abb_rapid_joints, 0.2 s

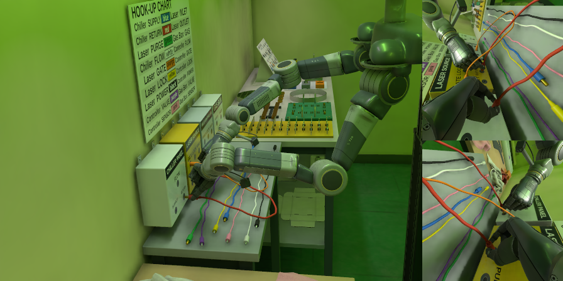R joints 4 77 -102 53 91 -23 -55, 643 105 85, 58 1 -81, -2 100 0, 3, tips 14 34 124, 16 58 125, 6 45 62, -10 43 56, -22 42 51. L joints 32 41 -20 63 58 -77 -113, 637 271 87, 61 4 -80, -6 100 0, 2, tips 15 -35 125, 15 -60 126, 7 -45 63, -10 -43 56, -22 -42 51. Torso joints 647. Base. Camera 266 1499 730, 23 -91 -34, -97 -21 -8
T_ROB_R: MoveAbsJ [3.7,76.8,-102.3,53.1,90.8,-22.7,-55.1], vmax, fine, tool0;
T_ROB_R: g_MoveTo 3.0;
T_ROB_R: Set_thumb [14.2,33.6,124.0];
T_ROB_R: Set_index [15.9,58.1,125.0];
T_ROB_R: Set_middle [6.2,45.1,62.3];
T_ROB_R: Set_ring [-10.0,43.2,55.7];
T_ROB_R: Set_little [-21.9,41.8,50.6];
T_ROB_L: MoveAbsJ [32.0,41.2,-20.4,63.3,57.5,-76.5,-113.2], vmax, fine, tool0;
T_ROB_L: g_MoveTo 2.2;
T_ROB_L: Set_thumb [15.0,-35.3,125.0];
T_ROB_L: Set_index [15.4,-60.2,126.1];
T_ROB_L: Set_middle [6.7,-44.8,62.6];
T_ROB_L: Set_ring [-10.0,-43.0,55.7];
T_ROB_L: Set_little [-21.9,-42.1,50.7];
Set_torso [647.4];
Set_base [0.0,0.0,0.0];

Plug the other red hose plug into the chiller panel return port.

T_ROB_R: MoveAbsJ [3.7,76.7,-102.2,52.8,91.0,-22.8,-55.5], vmax, fine, tool0;
T_ROB_R: g_MoveTo 0.0;
T_ROB_R: Set_thumb [17.9,57.6,114.9];
T_ROB_R: Set_index [20.2,35.2,115.1];
T_ROB_R: Set_middle [6.2,45.0,63.0];
T_ROB_R: Set_ring [-10.2,42.9,55.6];
T_ROB_R: Set_little [-21.4,41.6,50.9];
T_ROB_L: MoveAbsJ [31.6,42.0,-20.3,62.0,57.7,-76.1,-113.5], vmax, fine, tool0;
T_ROB_L: g_MoveTo 0.0;
T_ROB_L: Set_thumb [17.6,-50.3,120.4];
T_ROB_L: Set_index [17.5,-46.3,121.3];
T_ROB_L: Set_middle [6.6,-44.6,62.9];
T_ROB_L: Set_ring [-10.0,-43.4,55.2];
T_ROB_L: Set_little [-21.4,-42.1,50.7];
